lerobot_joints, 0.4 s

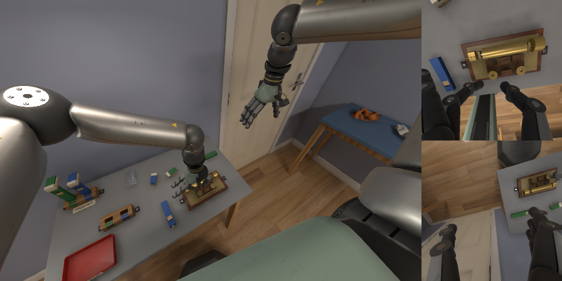R joints -29 135 31 103 -73 36 42, 502 -379 351, 0 0 -100, 0 100 0, 126, tips 0 -75 145, 23 74 147, 0 74 147, -23 74 147. L joints 105 -4 -117 99 -60 10 -81, 423 -75 114, -1 0 -100, -7 -100 0, 29, tips 0 25 145, 23 -103 129, 0 -22 146, -23 -103 129. Torso joints 787. Base. Camera 131 -30 695, 66 -23 -71, -34 -94 0
{"right_j1.pos": -28.8, "right_j2.pos": 135.4, "right_j3.pos": 31.1, "right_j4.pos": 102.8, "right_j5.pos": -73.4, "right_j6.pos": 35.9, "right_j7.pos": 41.9, "right_grip.pos": 100, "right_thumb_x.pos": 0.0, "right_thumb_y.pos": -75.3, "right_thumb_z.pos": 145.1, "right_index_x.pos": 23.0, "right_index_y.pos": 73.6, "right_index_z.pos": 146.7, "right_middle_x.pos": 0.0, "right_middle_y.pos": 73.6, "right_middle_z.pos": 146.7, "right_ring_x.pos": -23.0, "right_ring_y.pos": 73.6, "right_ring_z.pos": 146.7, "left_j1.pos": 104.7, "left_j2.pos": -4.5, "left_j3.pos": -116.6, "left_j4.pos": 99.1, "left_j5.pos": -60.3, "left_j6.pos": 10.4, "left_j7.pos": -81.4, "left_grip.pos": 23, "left_thumb_x.pos": 0.0, "left_thumb_y.pos": 24.8, "left_thumb_z.pos": 145.0, "left_index_x.pos": 23.0, "left_index_y.pos": -103.0, "left_index_z.pos": 128.9, "left_middle_x.pos": 0.0, "left_middle_y.pos": -22.3, "left_middle_z.pos": 146.5, "left_ring_x.pos": -23.0, "left_ring_y.pos": -103.0, "left_ring_z.pos": 128.9, "t1.pos": 786.5, "forward.pos": 0.0, "left.pos": 0.0, "turn_left.pos": 0.0}

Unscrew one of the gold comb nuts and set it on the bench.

{"right_j1.pos": -28.8, "right_j2.pos": 135.3, "right_j3.pos": 31.1, "right_j4.pos": 102.8, "right_j5.pos": -73.4, "right_j6.pos": 35.8, "right_j7.pos": 41.9, "right_grip.pos": 100, "right_thumb_x.pos": 0.0, "right_thumb_y.pos": -75.3, "right_thumb_z.pos": 145.1, "right_index_x.pos": 23.0, "right_index_y.pos": 73.6, "right_index_z.pos": 146.7, "right_middle_x.pos": 0.0, "right_middle_y.pos": 73.6, "right_middle_z.pos": 146.7, "right_ring_x.pos": -23.0, "right_ring_y.pos": 73.6, "right_ring_z.pos": 146.7, "left_j1.pos": 99.8, "left_j2.pos": -4.1, "left_j3.pos": -114.0, "left_j4.pos": 97.6, "left_j5.pos": -64.6, "left_j6.pos": 6.7, "left_j7.pos": -56.0, "left_grip.pos": 24, "left_thumb_x.pos": 0.0, "left_thumb_y.pos": 24.6, "left_thumb_z.pos": 144.3, "left_index_x.pos": 23.0, "left_index_y.pos": -102.2, "left_index_z.pos": 128.8, "left_middle_x.pos": 0.0, "left_middle_y.pos": -22.7, "left_middle_z.pos": 146.5, "left_ring_x.pos": -23.0, "left_ring_y.pos": -102.2, "left_ring_z.pos": 128.8, "t1.pos": 786.6, "forward.pos": 0.1, "left.pos": -0.1, "turn_left.pos": 0.0}
